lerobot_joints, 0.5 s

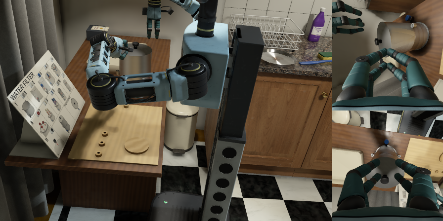R joints 121 95 -89 132 -69 115 117, 297 -352 1122, 0 1 -100, -25 97 1, 30, tips 19 -23 131, 19 24 131, -19 24 131, -19 -23 131. L joints 79 19 -79 97 -70 42 147, 402 -184 1094, -14 -87 -47, 7 47 -88, 0, tips 19 5 130, 19 -6 131, -19 -6 132, -19 5 131. Torso joints 713. Base. Camera 55 1160 1681, 8 -84 -54, -99 -14 7
{"right_j1.pos": 121.2, "right_j2.pos": 94.9, "right_j3.pos": -88.7, "right_j4.pos": 131.8, "right_j5.pos": -69.0, "right_j6.pos": 114.9, "right_j7.pos": 117.5, "right_grip.pos": 27, "right_thumb_x.pos": 18.9, "right_thumb_y.pos": -23.0, "right_thumb_z.pos": 130.9, "right_index_x.pos": 18.6, "right_index_y.pos": 23.6, "right_index_z.pos": 130.7, "right_middle_x.pos": -18.6, "right_middle_y.pos": 23.5, "right_middle_z.pos": 130.8, "right_ring_x.pos": -18.6, "right_ring_y.pos": -23.3, "right_ring_z.pos": 130.9, "left_j1.pos": 79.5, "left_j2.pos": 18.6, "left_j3.pos": -79.0, "left_j4.pos": 97.2, "left_j5.pos": -69.6, "left_j6.pos": 42.5, "left_j7.pos": 146.5, "left_grip.pos": 0, "left_thumb_x.pos": 18.9, "left_thumb_y.pos": 4.8, "left_thumb_z.pos": 130.1, "left_index_x.pos": 18.6, "left_index_y.pos": -6.2, "left_index_z.pos": 131.2, "left_middle_x.pos": -18.6, "left_middle_y.pos": -6.2, "left_middle_z.pos": 131.9, "left_ring_x.pos": -18.6, "left_ring_y.pos": 4.6, "left_ring_z.pos": 131.0, "t1.pos": 713.3, "forward.pos": 0.0, "left.pos": 0.0, "turn_left.pos": 0.0}

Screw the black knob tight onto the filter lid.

{"right_j1.pos": 99.0, "right_j2.pos": 102.6, "right_j3.pos": -62.7, "right_j4.pos": 136.8, "right_j5.pos": -63.4, "right_j6.pos": 115.2, "right_j7.pos": 101.1, "right_grip.pos": 27, "right_thumb_x.pos": 19.0, "right_thumb_y.pos": -23.0, "right_thumb_z.pos": 130.9, "right_index_x.pos": 18.6, "right_index_y.pos": 23.5, "right_index_z.pos": 130.7, "right_middle_x.pos": -18.6, "right_middle_y.pos": 23.5, "right_middle_z.pos": 130.9, "right_ring_x.pos": -18.6, "right_ring_y.pos": -23.5, "right_ring_z.pos": 131.0, "left_j1.pos": 79.1, "left_j2.pos": 18.4, "left_j3.pos": -78.5, "left_j4.pos": 97.2, "left_j5.pos": -70.2, "left_j6.pos": 42.9, "left_j7.pos": 146.8, "left_grip.pos": 0, "left_thumb_x.pos": 18.9, "left_thumb_y.pos": -2.8, "left_thumb_z.pos": 126.5, "left_index_x.pos": 18.6, "left_index_y.pos": 7.4, "left_index_z.pos": 124.0, "left_middle_x.pos": -18.6, "left_middle_y.pos": 9.7, "left_middle_z.pos": 123.7, "left_ring_x.pos": -18.6, "left_ring_y.pos": -8.8, "left_ring_z.pos": 124.2, "t1.pos": 712.8, "forward.pos": -0.2, "left.pos": -0.1, "turn_left.pos": 0.0}
